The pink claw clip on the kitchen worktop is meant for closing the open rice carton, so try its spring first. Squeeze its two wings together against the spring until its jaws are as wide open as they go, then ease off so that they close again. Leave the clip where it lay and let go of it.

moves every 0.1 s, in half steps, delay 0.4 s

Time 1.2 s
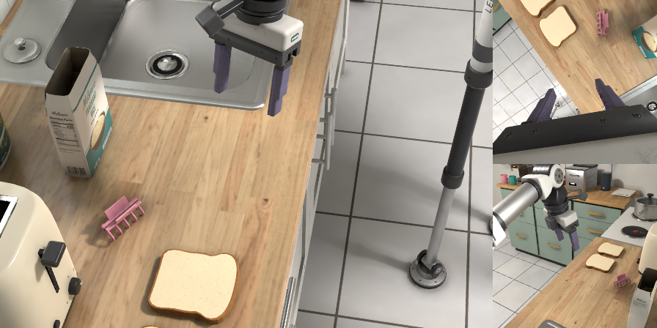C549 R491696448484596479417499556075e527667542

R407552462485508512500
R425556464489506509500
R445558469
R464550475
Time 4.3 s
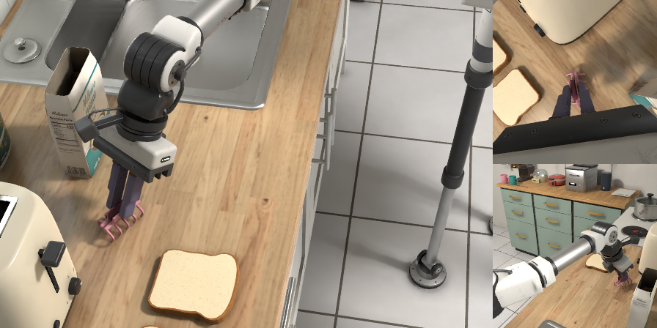C549 R447733432470589467425499566016e517690524

hold
hold
hold
hold
hold
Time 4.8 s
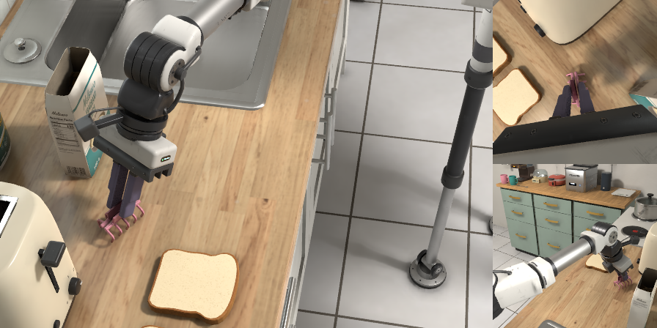C549 R447733432470589466425500566016e517691524

R500502500500500500519
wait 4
R500500500
hold
hold
R502482501500500500536
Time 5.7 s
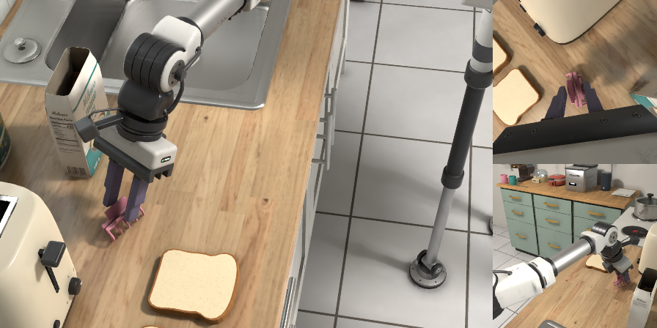C549 R447733432470589466425500566035e517691524

R503460503
R508434509
R513420517
R518412523e509462518
R521416524e508464515
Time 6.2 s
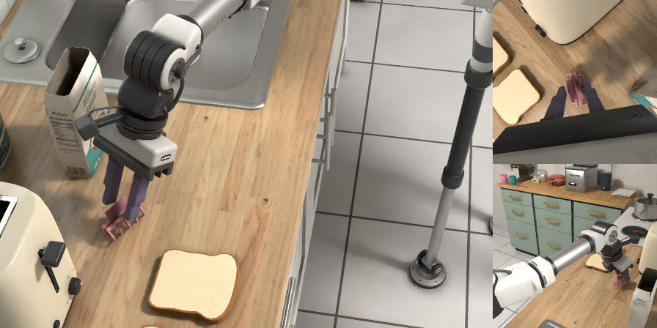C549 R447730432470589466425500566035e517689524

R520430522
R515448518
R507472511
hold
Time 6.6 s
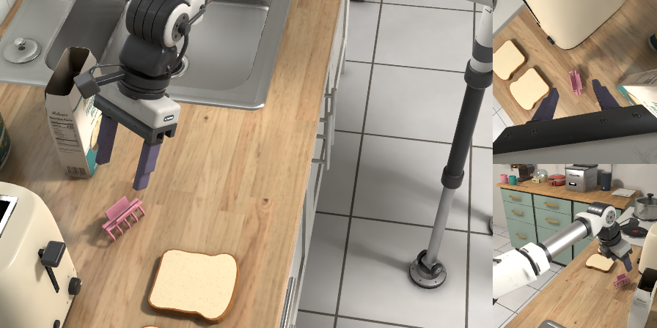C549 R450712436470589466425500566071e519681527

R500500500
hold
hold
hold
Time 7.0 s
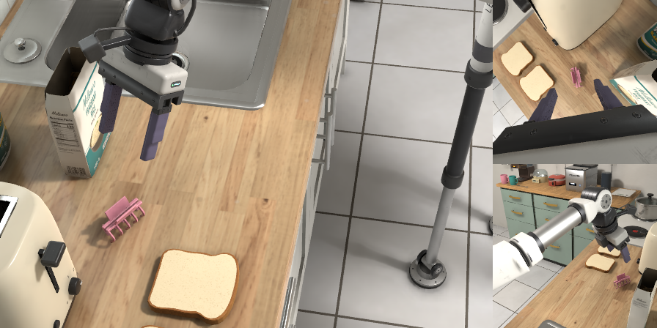C549 R452705439470589466425500566071e520678529

R500502500
hold
hold
hold
